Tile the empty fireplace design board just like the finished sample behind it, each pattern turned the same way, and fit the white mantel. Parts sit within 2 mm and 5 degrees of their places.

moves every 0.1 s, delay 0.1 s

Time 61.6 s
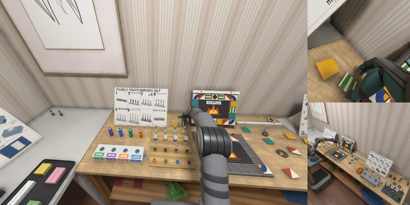C534 R559643400501600501510499599053t513506605i518572606m504572605e545569301

R500510499501500501500
R500514499
R500515500
R500513500
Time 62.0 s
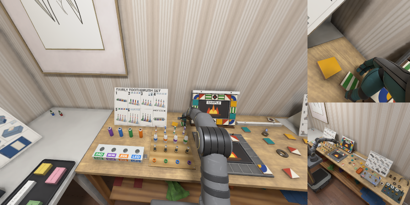C534 R559646400500600502510498599053t513506605i518572606m504572605e545570302

R500511500t500503500i500498500m500497500
R500507500t500508500i500493500m500495500
Rt500510500i500490500m500495500
Rt500504500i500496500m500495500
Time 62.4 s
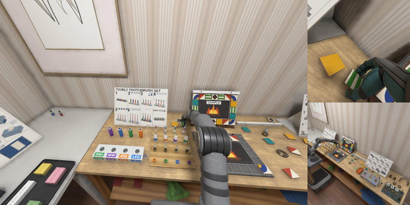C534 R559650400500600502510498599045t513510605i518568606m504568605e546571303

Rt500499500m500495500
Rt500505499i500496499m500498499
Rt501514498i500491499m500497499
Rt501520497i500489498m500497499
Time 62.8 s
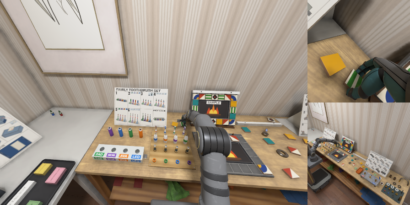C534 R559650400500600502510498599042t513511605i518566606m504565606e546571303

R500497500t501518497m500496499
R500485500t501519497i499487498m500493499
R500470499t501518496
R500453496
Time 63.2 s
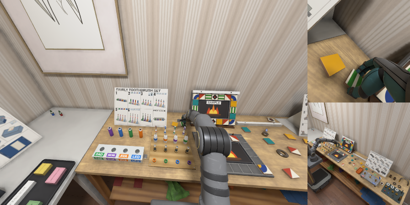C534 R559649400500600502510498599039t513514605i518565605m504566605e545571302

R500443490500499500500e492482479
R500441477e492476469
R499448463e494472458
R500465448
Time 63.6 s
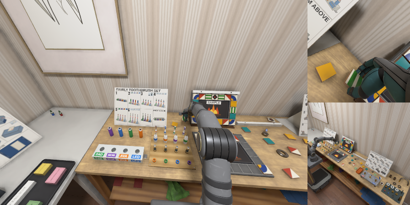C534 R559629395500600502509498600039t513514604i518565606m503565605e543562291

R502481438499499500500
R508493433t501517497i500488498
R515498433
R524501435
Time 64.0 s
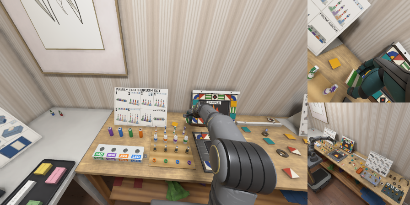C534 R559622377500600503509498600039t513513604i518565606m503565605e543555276

R530504439499499500500
R534514444m500494499
R533526451
R527539464
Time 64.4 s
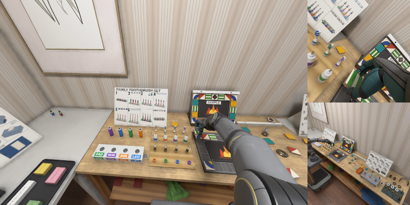C534 R570624353500600502508498600039t513513605i518565606m503565606e544552256

R518546477
R510544489499500499500
R504535496
R502521499
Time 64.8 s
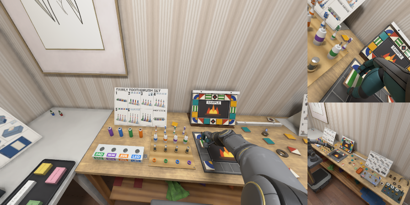C534 R576639345500600502507498600039t513513605i518565606m503565606e545552260

hold
hold
hold
Rt502516497i499489498
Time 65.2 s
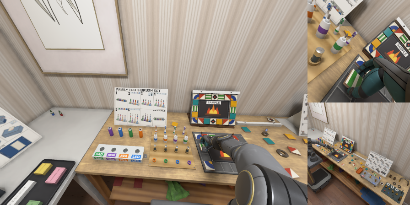C534 R576643345500600502507498600039t513513605i518565606m503565606e545552261

hold
R500503500
R500507500
R500510499500501500500
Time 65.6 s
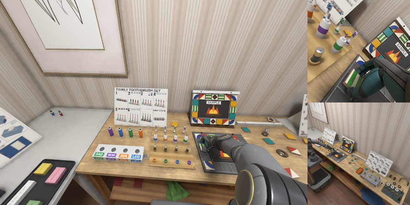C534 R576644345500600502507498600039t514513605i517565605m503565606e545552262

R500510500
R500508500
R501506500
R501504500
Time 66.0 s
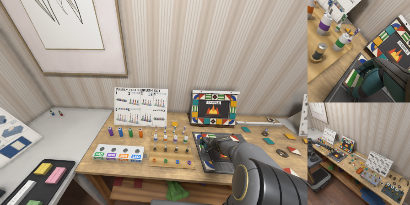C534 R576646344500600502508498600039t514513605i517565606m503565606e545552264

R501503500t500513498i500491499m500496499
R500502501t500504500i500497500m500499500
R500502501t500499500i500501500m500501500
Rt500499500i500501500m500501500
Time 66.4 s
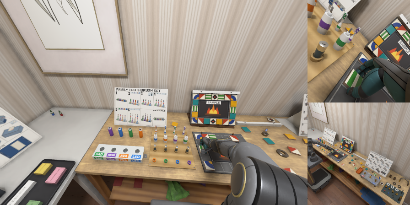C534 R576648344500600502508498600040t513512605i518565606m503565606e545552265

Rt500499500i500502500m500502500
Rt500498500i500502500m500503500
Rt500495500i500506500m500506500
Rt500495500
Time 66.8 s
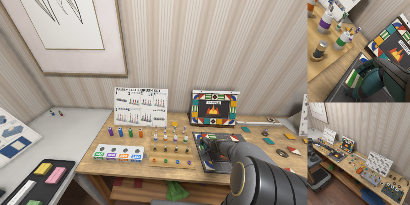C534 R576648344501600502508498600047t513509605i518568606m503569606e545552265

hold
Rt499499500
R500491501
R500478501
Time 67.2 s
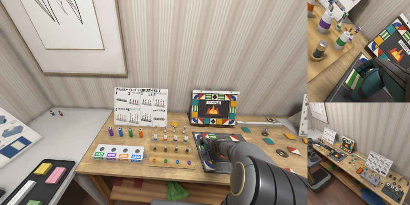C534 R576648344500600502508498600054t513506605i518572606m503572606e545552265

R498461504500499501500
R496448507
R492443515500500500500
R486444523
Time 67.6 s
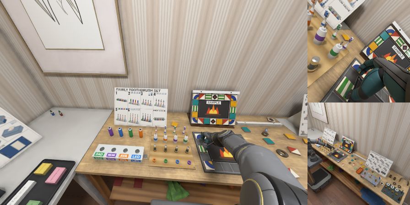C534 R575634346500600502507498600053t513506605i518572606m503572606e545552258

R479452534
R474462544500501500500
R469476551500503501500
R466487555500506501500
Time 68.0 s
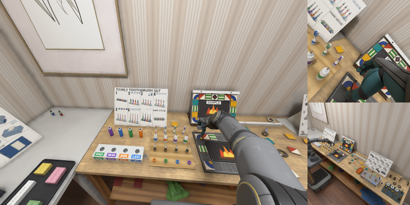C534 R566617361500600502509498600053t512506605i518572606m503572606e543552261

R464495557500508500500
R464500557500510500500
R465506556501510500500
R466514555501510501500
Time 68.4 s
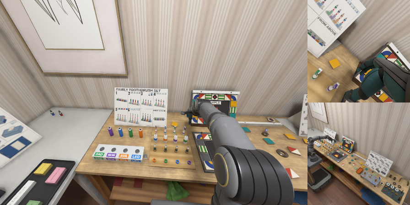C534 R554616380501600501520499598053t512506605i518572606m503572606e541555277

R469526550501510501500
R473538544501511500500
R479547533501510500500
R486551522501509500500
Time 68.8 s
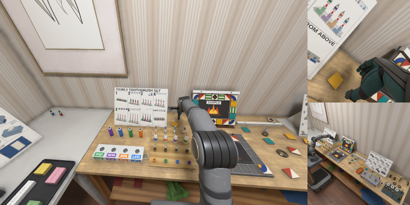C534 R544627396501600501532499595053t512506605i518572606m503573606e535564294

R493546512501507500500
R498537505
R500524502
R501512500
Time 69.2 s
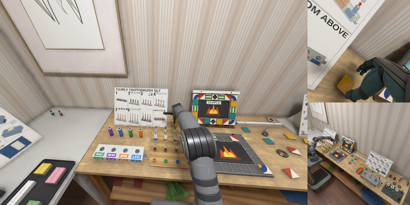C534 R542641399501600501537498593053t512506605i518572606m503573606e532568299

hold
hold
hold
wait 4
R501506499
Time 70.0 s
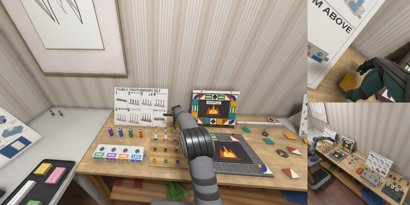C534 R542643399501600502537498593053t512506605i518572606m503573606e531569300

R501512499499501500500
R501516500
R501515501
R501513500
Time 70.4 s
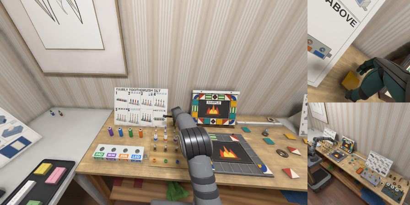C534 R542647399501600501538499592053t512506605i518572606m503573606e531570301

R501511500t500502500i500499500m500497500
Rt500508500i500493500m500495500
R500503500t500510500i500490500
Rt500504500i500495500m500495500
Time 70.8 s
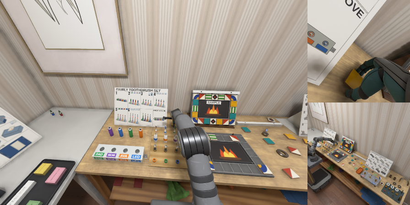C534 R542650399501600501538499592046t513510605i518569606m503569606e530571302

Rt500499500i500499500m500494500
Rt500503499i500496499m500499499
R501500500t501511499i500492499m500498499
Rt501518497i500489498m500497499
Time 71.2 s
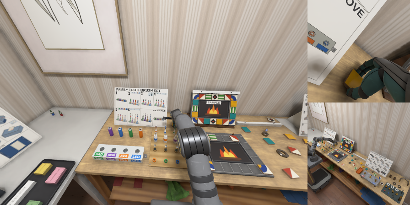C534 R542650399501600501538499592041t512512605i518565605m503566605e530571302

R501498500t502519497i500488498m500495499
R501487500t502519496i499487498m500494499
R501472499
R502456497501504500500
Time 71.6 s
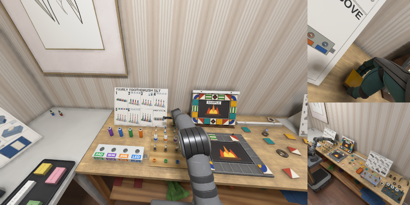C534 R542647399501600501538499592039t513514604i517565605m503566605e531570301

R504446494500509500500i500486497
R507443487500515500500
R510445480500519501500
R516453469500521501500
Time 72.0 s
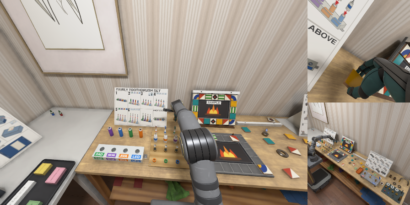C534 R544630396501600501549499587039t513514604i518565605m503566605e531566296

R520462461500522500500
R524473454499523500500
R526483450499523500500
R527491448499523500500
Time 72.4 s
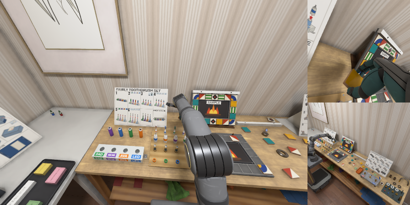C534 R552617380500600501573499569039t513514604i518565605m503566605e531558282

R528497447499522500500
R528499447499522500500
R528501446499523500500
R527503446499523499500
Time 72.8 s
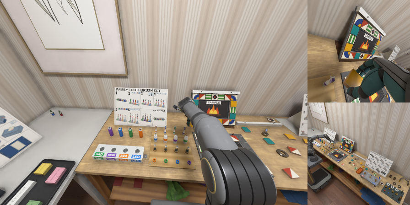C534 R560616364500600501587499550039t513514604i518565605m503566605e536554273

R527507447499523499500
R527513449499522500500
R525521452499522500500
R522531457499523500500
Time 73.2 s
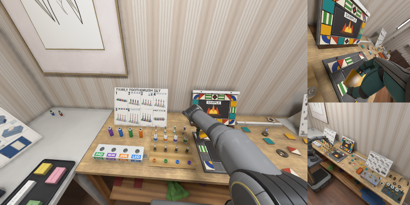C534 R569618346501600501597499524039t513514604i518565605m503566605e543552262

R518540464499522499500
R513546475499519499500
R509547484500515500500
R504541492500509500500
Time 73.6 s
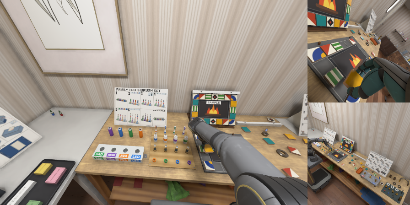C534 R575635334502600500600498497039t513514604i518565605m503566605e543552262

R502531496
R501518499500501500500
hold
hold
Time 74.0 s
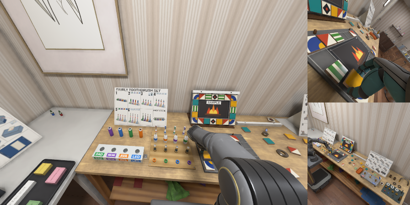C534 R576643332502600500600498493039t513514604i518565605m503566605e541552267

R500500500t500518497m501494499
hold
hold
R500503500500501500500
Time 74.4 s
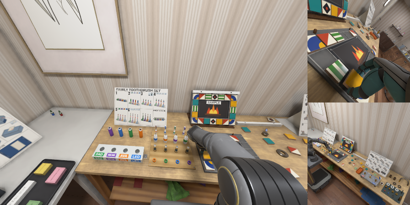C534 R576643332502600500600498493039t512513605i518564605m504565605e541552267

R500506500499502500500t502519496i499488498m500495499
R501509500
R501509500
R501508500
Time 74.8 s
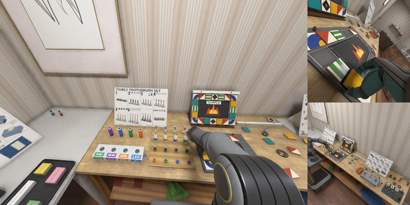C534 R576645332502600499600498492039t512514604i518564605m504566605e540553269

R500506500
R500504500
R500503501t502514498i500491499m500496499
Rt501505500i500497500m500499500
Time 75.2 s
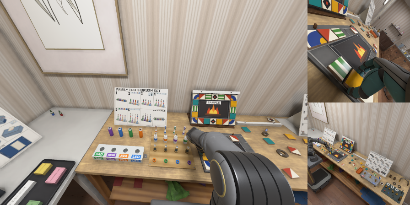C534 R576647332502600499600498492039t512514604i518565605m504566605e539553270

R500502500t500499500i500501500m500501500
Rt499499500m500501500
Rt499498500i500502500m500502500
Rt499498500i500502500m500502500
Rt500494500i500505500m500505500
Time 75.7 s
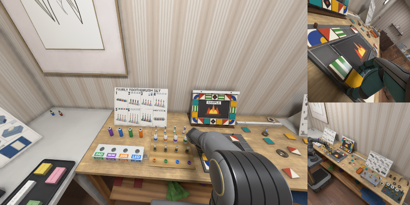C534 R576648332502600499600498492044t512511605i518567606m504568605e538553271

Ri500505500
Rt501496500m500503500
Rt501499500
R502493501
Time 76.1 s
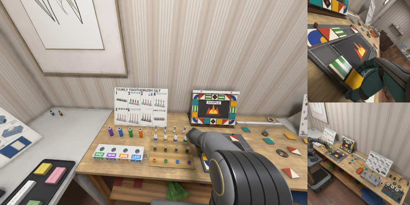C534 R576648332502600499600498492053t512506605i518572606m504572605e538553271

R503481502
R511470507
R524465516
R537470525500499500500
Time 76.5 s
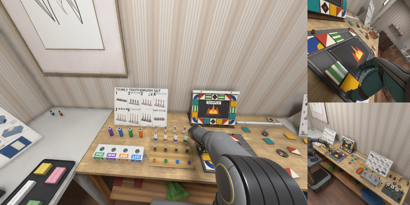C534 R579639334501600500600499492053t512506605i518572606m504572605e541553268

R547479531e489507529
R552488534
R554494536501498499500
R556498537
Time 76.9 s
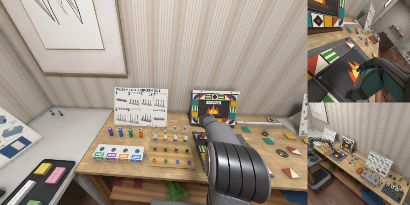C534 R596634346501600499600499493053t512506605i518572606m504572605e537556280

R556501537501498499500
R554502535
R549502532
R541502527501499500500
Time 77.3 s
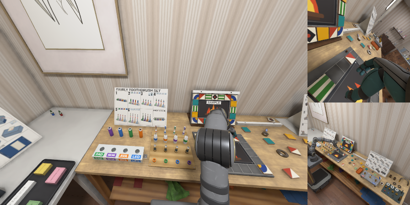C534 R613634356502600499600498494053t512506605i518572606m504572605e540563293

R531502521
R521501514
hold
hold
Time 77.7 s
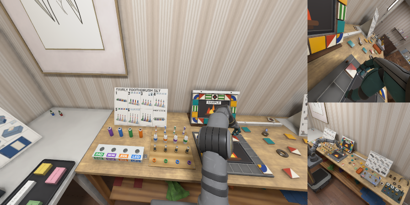C534 R623634363501600500600499495053t512506605i518572606m504572605e548571302

hold
R500500500
hold
B500499500
B500495500
B500489500
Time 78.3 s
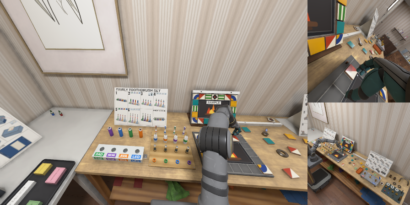C534 R624634364502600500600498495053t512506605i518572606m504572605e549571302

B500482500
B500476500
B500470500
B500465500
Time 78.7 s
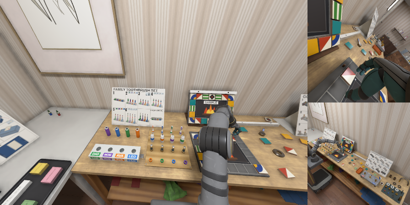C534 R627635367502600500600498495053t512506605i518572606m504572605e552572305

B500460500
B500455500
B500450500
B500445500
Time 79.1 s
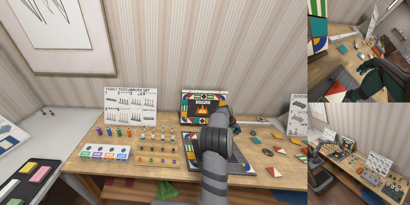C534 R628636365502600500600498494053t512506605i518572606m504572605e556573305

B500441500
B500437500
B500434500
B501432500
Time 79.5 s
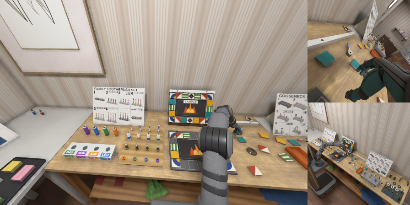C534 R630634362502600500600498496053t512506605i518572606m504572605e559570300

B501429501
B500427501
B500426500
B500425500
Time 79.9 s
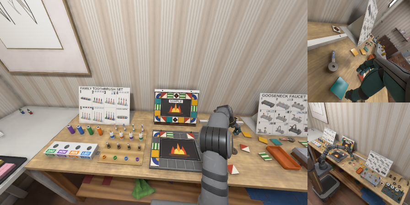C534 R631632363502600500600498495053t512506605i518572606m504572605e560568301

B500424500
B500424500
B500425500
B500426500
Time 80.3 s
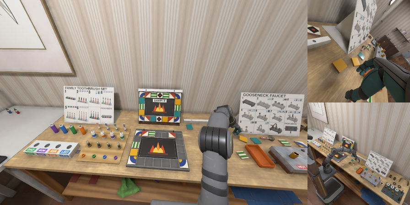C534 R629633366502600500600498496053t512506605i518572606m504572605e558569304

B500428500
B500430500
B500432500
R500500500 B500435500
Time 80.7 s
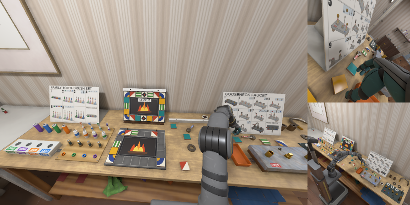C534 R635634365502600500600498496053t512506605i518572606m504572605e564570303

B500438500
B500442500
B500446500
B500451500
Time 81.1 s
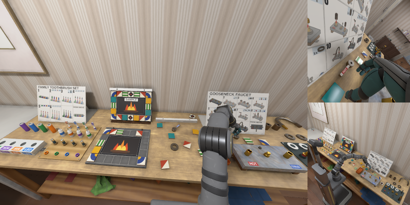C533 R630635362502600500600499496053t512506605i518572606m504572605e558571300

B500456500
B501461500
B501467501
B500472501
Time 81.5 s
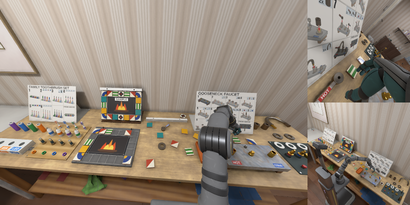C534 R629637362502600500600499495053t512506605i518572606m504572605e555573300

B499478500
B500484500
B500490500
hold
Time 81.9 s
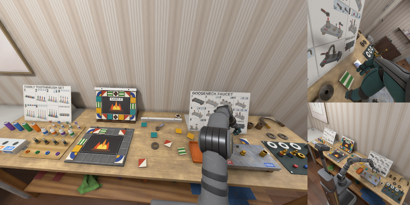C533 R626635363501600500600499496053t512506605i518572606m504572605e551572302

hold
hold
hold
hold
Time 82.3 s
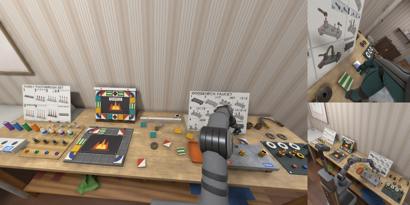C533 R625635363502600500600498496053t512506605i518572606m504572605e550572302

R507509499
R514518499
R515523499
R512520500
